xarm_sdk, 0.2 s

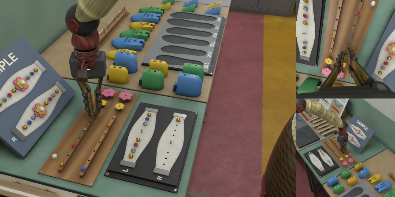R 691 -149 48, 0 0 -100, 96 26 0, 9. Camera 362 523 651, 19 -77 -62, -97 -23 0
arm.set_servo_cartesian([691.0, -148.8, 48.3, 179.8, 0.0, 105.3])
arm.set_gripper_position(59)

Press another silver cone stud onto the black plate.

arm.set_servo_cartesian([679.0, -150.1, 63.6, 179.8, 0.0, 105.3])
arm.set_gripper_position(0)
